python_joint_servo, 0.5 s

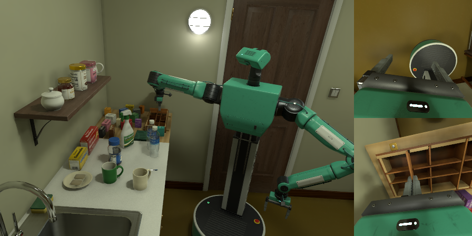R joints 123 77 83 85 79 65 85, -177 -783 991, 0 0 -100, 90 43 0, 3. L joints 53 60 -116 119 -144 55 -98, 289 299 740, 0 0 -100, 0 -100 0, 110. Torso joints 750. Base. Camera 1565 221 1804, -83 -39 -41, -45 89 6
right.servo_j([2.151, 1.337, 1.457, 1.475, 1.386, 1.138, 1.488])
right.gripper.move(0.003)
left.servo_j([0.922, 1.052, -2.028, 2.080, -2.511, 0.962, -1.714])
left.gripper.move(0.110)
torso.move(0.750)
base.move(0.000, 0.000, 0.000)

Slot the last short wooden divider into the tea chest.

right.servo_j([2.175, 1.379, 1.522, 1.443, 1.371, 1.049, 1.495])
right.gripper.move(0.000)
